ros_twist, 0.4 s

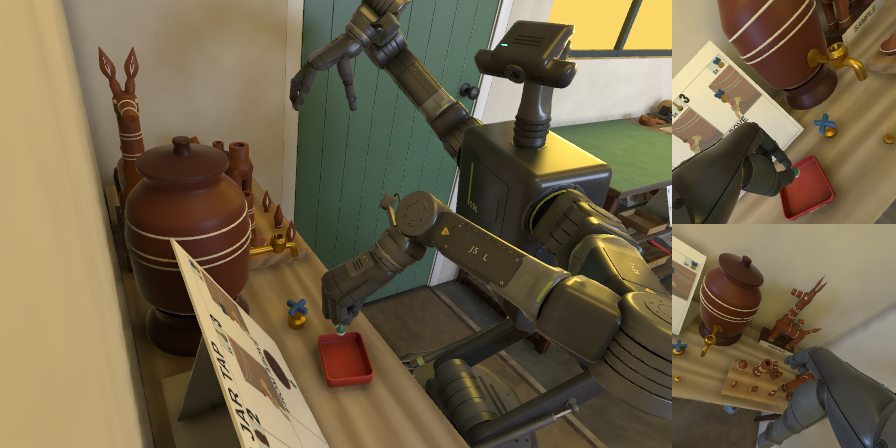R 449 -129 341, 0 0 -100, 100 0 0, 96, tips 15 -12 123, 21 106 124, 4 106 125, -13 107 122, -28 104 102. L 467 226 91, 0 0 -100, -100 -4 0, 0, tips 15 -37 125, 17 -54 126, 7 -43 68, -10 -41 60, -22 -40 54. Camera 623 737 596, -21 -83 -52, -98 20 9

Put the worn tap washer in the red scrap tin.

right_twist: {linear: {x: 0.001, y: 0.001, z: 0.000}, angular: {x: 0.00, y: 0.00, z: 0.00}}
right_gripper: {position: 0.096}
right_thumb: {thumb_x: 0.000, thumb_y: 0.000, thumb_z: 0.000}
right_index: {index_x: 0.000, index_y: 0.000, index_z: 0.000}
right_middle: {middle_x: 0.000, middle_y: 0.000, middle_z: 0.000}
right_ring: {ring_x: 0.000, ring_y: 0.000, ring_z: 0.000}
right_little: {little_x: 0.000, little_y: 0.000, little_z: 0.000}
left_twist: {linear: {x: -0.012, y: 0.024, z: -0.100}, angular: {x: 0.00, y: 0.00, z: 0.00}}
left_gripper: {position: 0.000}
left_thumb: {thumb_x: 0.000, thumb_y: 0.000, thumb_z: 0.000}
left_index: {index_x: 0.000, index_y: 0.000, index_z: 0.000}
left_middle: {middle_x: 0.000, middle_y: 0.000, middle_z: 0.000}
left_ring: {ring_x: 0.000, ring_y: 0.000, ring_z: 0.000}
left_little: {little_x: 0.000, little_y: 0.000, little_z: 0.000}
